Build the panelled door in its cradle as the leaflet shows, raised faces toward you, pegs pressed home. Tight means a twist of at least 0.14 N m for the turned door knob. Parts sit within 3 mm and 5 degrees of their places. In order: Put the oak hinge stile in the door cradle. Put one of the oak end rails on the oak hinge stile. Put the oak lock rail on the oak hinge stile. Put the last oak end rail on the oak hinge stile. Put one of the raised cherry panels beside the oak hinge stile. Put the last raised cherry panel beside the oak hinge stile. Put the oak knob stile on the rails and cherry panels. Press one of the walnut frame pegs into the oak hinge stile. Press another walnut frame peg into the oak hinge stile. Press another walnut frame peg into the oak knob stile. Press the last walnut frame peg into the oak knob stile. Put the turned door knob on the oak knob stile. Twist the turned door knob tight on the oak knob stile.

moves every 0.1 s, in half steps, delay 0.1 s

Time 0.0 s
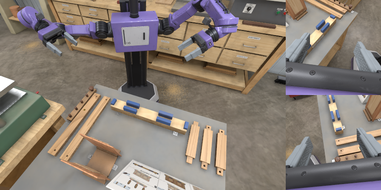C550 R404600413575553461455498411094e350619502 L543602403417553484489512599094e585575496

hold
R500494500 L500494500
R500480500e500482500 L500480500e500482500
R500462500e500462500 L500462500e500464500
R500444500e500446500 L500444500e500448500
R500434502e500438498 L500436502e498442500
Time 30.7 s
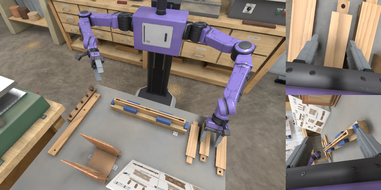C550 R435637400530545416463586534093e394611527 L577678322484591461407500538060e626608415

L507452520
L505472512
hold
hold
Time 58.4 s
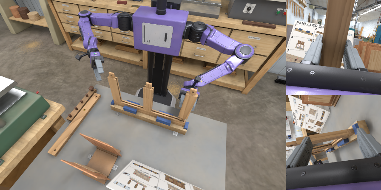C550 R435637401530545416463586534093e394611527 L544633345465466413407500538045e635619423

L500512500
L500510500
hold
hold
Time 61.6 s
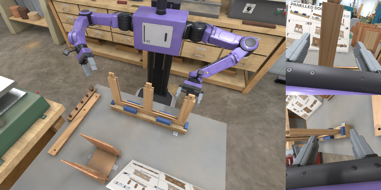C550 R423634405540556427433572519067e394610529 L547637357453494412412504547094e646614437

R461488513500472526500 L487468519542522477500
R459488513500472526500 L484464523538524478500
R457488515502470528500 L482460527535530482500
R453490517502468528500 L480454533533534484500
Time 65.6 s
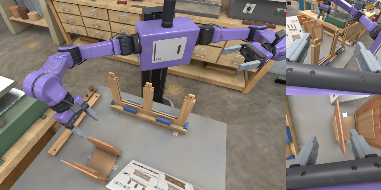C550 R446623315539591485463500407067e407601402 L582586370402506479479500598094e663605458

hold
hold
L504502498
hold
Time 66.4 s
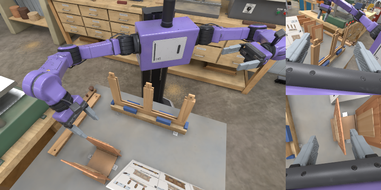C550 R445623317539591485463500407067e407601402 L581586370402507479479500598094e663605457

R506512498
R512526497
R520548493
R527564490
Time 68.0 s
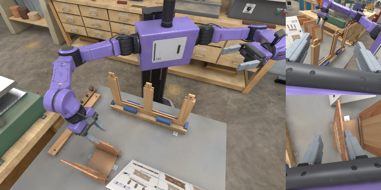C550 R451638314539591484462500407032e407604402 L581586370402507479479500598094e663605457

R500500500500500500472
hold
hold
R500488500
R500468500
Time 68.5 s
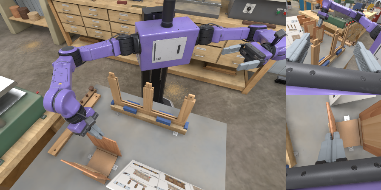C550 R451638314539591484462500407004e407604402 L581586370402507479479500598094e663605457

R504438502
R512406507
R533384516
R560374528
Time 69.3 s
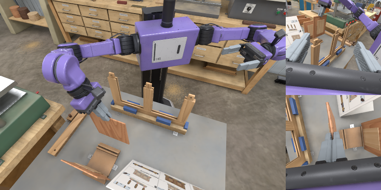C550 R465608320539591484462500407004e411596398 L581586370402507479479500598094e663605457

R615378554e546446467
R615378554
R615378554
R615378554
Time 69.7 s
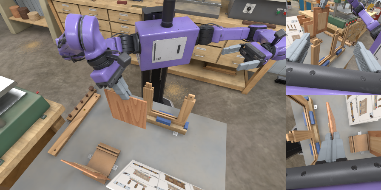C550 R484588329539591484462500407004e418587393 L581586370402507479479500598094e663605457

R617380554
R617382556
R618396564
R619418576
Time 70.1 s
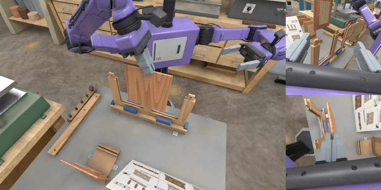C550 R502569337539591485462500407004e431574389 L581586370402507479479500598094e663605457

R615450584
R602480587
R577504571
R547516545
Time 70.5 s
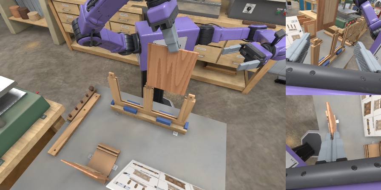C550 R521561350539591484462500407004e442566388 L582586370402506479479500598094e663605457

R519518519
hold
hold
hold
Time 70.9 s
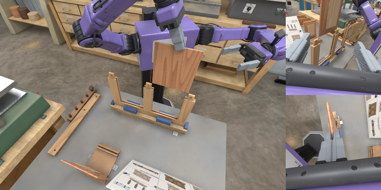C550 R525563354539591484462500407004e443566387 L581586370402507479479500598094e663605457

hold
R500506500
R500512500
R500520500
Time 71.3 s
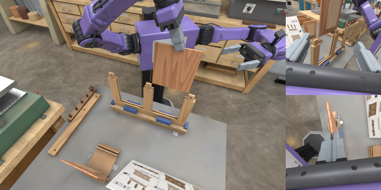C550 R525564354539591484462500407004e443566386 L582586370402507479479500598094e663605457

R500526500
R500532500
R500534500
R498530500
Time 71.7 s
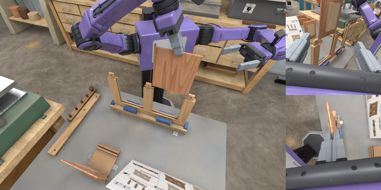C550 R525568354539591484462500407004e441569386 L581586370402507479479500598094e663605457

R498522500
hold
hold
hold
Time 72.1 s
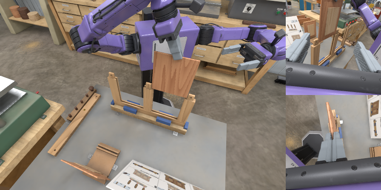C550 R525572354539591484462500407004e439571385 L581586370402507479479500598094e663605457

hold
R500500500
hold
R500504502
R500508502
R500510502
R500508500
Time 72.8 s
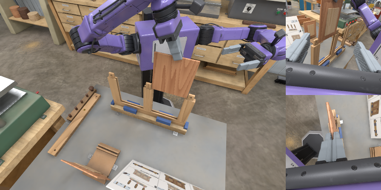C550 R525573354539591484462500407004e439572384 L581586370402507479479500598094e663605457

R500506500
hold
hold
hold
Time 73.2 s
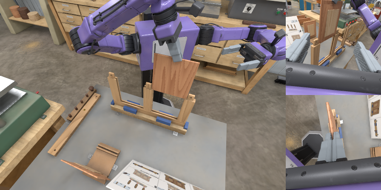C550 R525574354539591484462500407004e438572384 L581586370402507479479500598094e663605457

R500516500
R500536500e489526489
R500566500
R498588500
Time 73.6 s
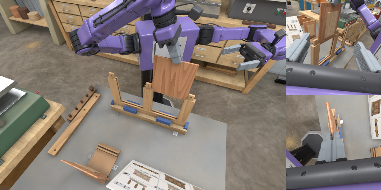C550 R525577354539591484462500407004e438574384 L581586370402507479479500598094e663605457

R498606500
R498612502
R500614502
R500612502
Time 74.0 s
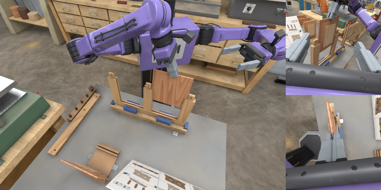C550 R525594354539591484462500407004e433582382 L581586370402507479479500598094e663605457

R500612502
R498606502
R498588502
R498566502
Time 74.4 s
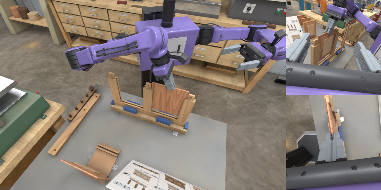C550 R525612354539591484462500407004e428591382 L581586370402507479479500598094e663605457

R500542500
R500524500
R500512500
hold
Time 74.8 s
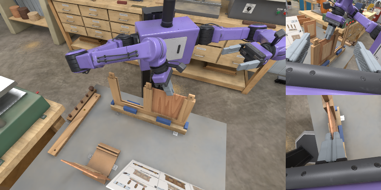C550 R525619354539591484462500407004e426595382 L581586370402507479479500598094e663605457

hold
R500502500500500500532
hold
R500502500
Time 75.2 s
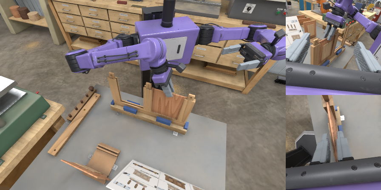C550 R525620354539591484462500407033e426595382 L581586370402507479479500598094e663605457

hold
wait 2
R500472500
R496444498
R481416487e508474503
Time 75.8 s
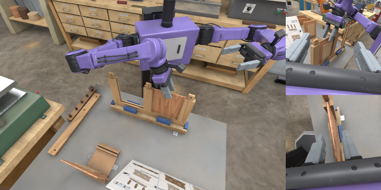C550 R525619354539591484462500407036e426595382 L581586370402507479479500598094e663605457

R458410471
R421432447
R389462424500500500532
R366496409
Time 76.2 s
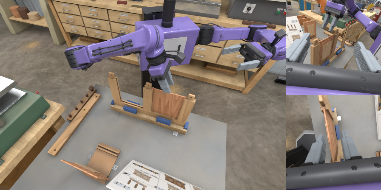C550 R520606350539591484462500407036e426591384 L582586370402506479479500598094e663605457

R358518402
R360532401
R362540401
R362544401
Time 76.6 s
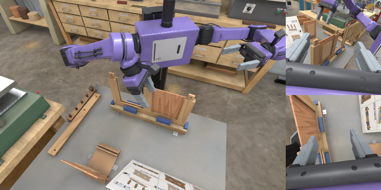C550 R495608333540590484463500407068e416595392 L581586370402507479479500598094e663605457

R362546401
R360546401
R360546399
R360546399
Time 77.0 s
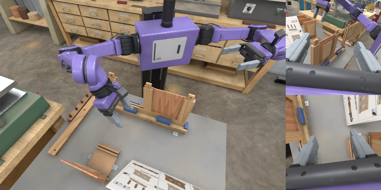C550 R476614319540590485463500407068e414597394 L581586370402507479479500598094e663605457

R362546399e524506470
R362546401
R368544403
R385540416
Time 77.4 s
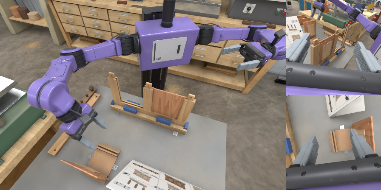C550 R453621303540590485463501407068e417598390 L581586370402507479479500598094e663605457

R410530434
R445520458
hold
hold
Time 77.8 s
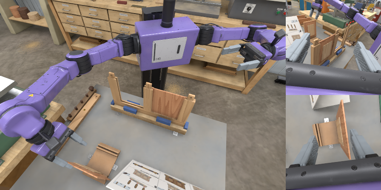C550 R437626292540590485463501407068e427597381 L581586370402507479479500598094e663605457

hold
hold
hold
hold
R508516497
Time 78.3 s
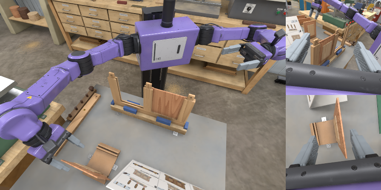C550 R436627291539591484462500407068e428596380 L581586370402507479479500598094e663605457

R516534495
R525552492
R525558490
R521548489
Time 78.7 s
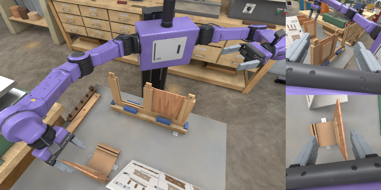C550 R438631290539591484462500407068e427598380 L581586370402507479479500598094e663605457

R516534493
R510518497
hold
hold
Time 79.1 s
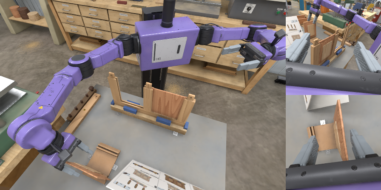C550 R441638289539591484462500407068e427601380 L581586370402507479479500598094e663605457

hold
R500500500500500500460
R500500500500500500460
R500500500500500500460
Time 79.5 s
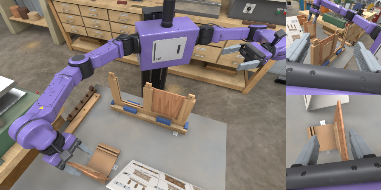C550 R441638289539591484462500407048e427601380 L581586370402507479479500598094e663605457

R500500500500500500467
hold
hold
R500498500
R500482500
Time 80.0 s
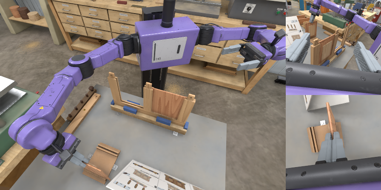C550 R441638289539591484462500407004e427601380 L581586370402507479479500598094e663605457

R500460502
R503426508
R509400519
R519386541
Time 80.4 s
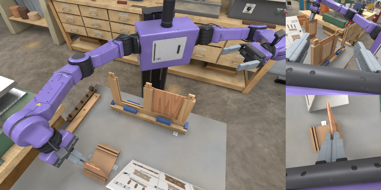C550 R441631289539591484462500407004e428599380 L581586370402507479479500598094e663605457

R532384566
R542388591
R551390608
R555392614
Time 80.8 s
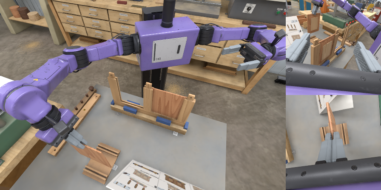C550 R446613299539591483462499407004e423593385 L581586370402507479479500598094e663605457

R556392616
R558392616
R558392618
R556392618e488480525
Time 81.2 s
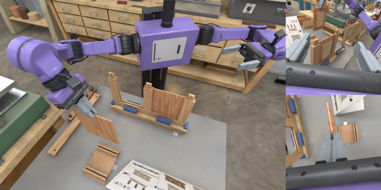C550 R455596317539591483462499407004e415590395 L581586370402507479479500598094e663605457

R556392618e495476522
R556392616
R558392616
R558394616
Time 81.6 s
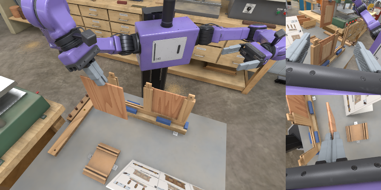C550 R464578336539591484462500408004e413586399 L581586370402507479479500598094e663605457

R558398618
R560418624
R562442628
R558472622
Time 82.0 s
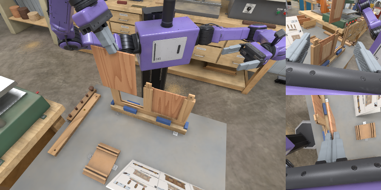C550 R474563355539591484462500407004e415579402 L581586370402507479479500598094e663605457

R549496605
R531512572
R516518537
R505514512
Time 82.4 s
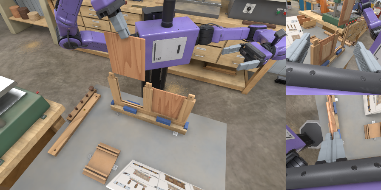C550 R481562371539591483462499407004e415578403 L581586370402507479479500598094e663605457

hold
hold
hold
R502504502
R500510500
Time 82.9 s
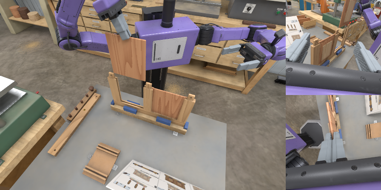C550 R481563372539591484462500407004e414580403 L581586370402507479479500598094e663605457

R500520500
R500528500
R500532502
R500532502
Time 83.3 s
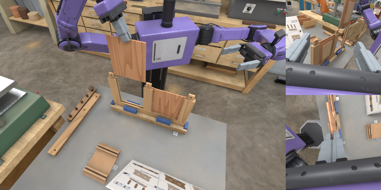C550 R482566372539591484462500407004e413582403 L581586370402507479479500598094e663605457

R500528502
R500520500
R500512500
hold
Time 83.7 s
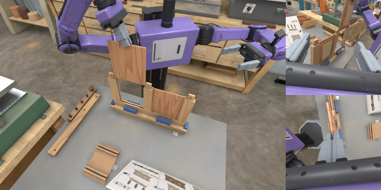C550 R482571372539591484462500407004e411585404 L581586370402507479479500598094e663605457

hold
hold
R500500500
R502502500
R502506500
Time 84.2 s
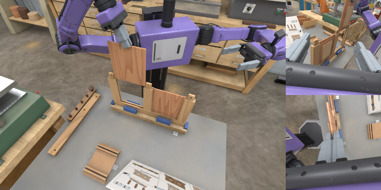C550 R482572372539591484462500407004e411585404 L581586370402507479479500598094e663605457

R502508502
R500510502
R500508502
R500506500
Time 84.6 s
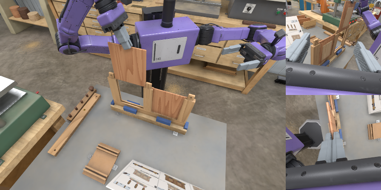C550 R482573372539591484462500407004e410586404 L581586370402507479479500598094e663605457

R500502500
hold
hold
R500516500
R500536500
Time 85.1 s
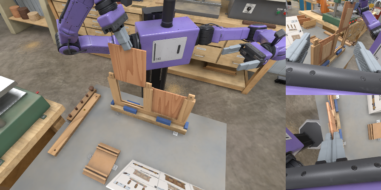C550 R482574372539591484462500407004e410587404 L581586370402507479479500598094e663605457

R500566500
R498588500
R498604502
R498612502
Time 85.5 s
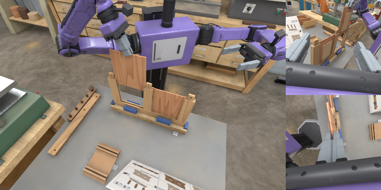C550 R482582371539591484462500407004e407592407 L581586370402507479479500598094e663605457

R500614502
R500614502
R500612502
R500606502
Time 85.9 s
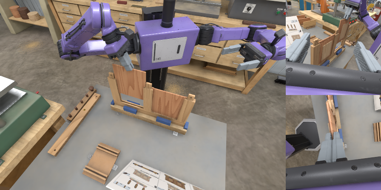C550 R482601371539591484462500407004e402602414 L581586370402507479479500598094e663605457

R500588502
R500566502
R500540502
R500522500
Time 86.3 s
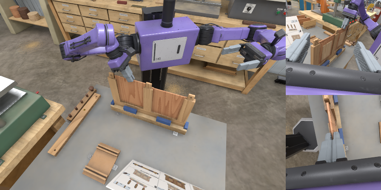C550 R482616372539591484462500407004e399608421 L581586370402507479479500598094e663605457

R500510500
hold
hold
R500502500500500500532
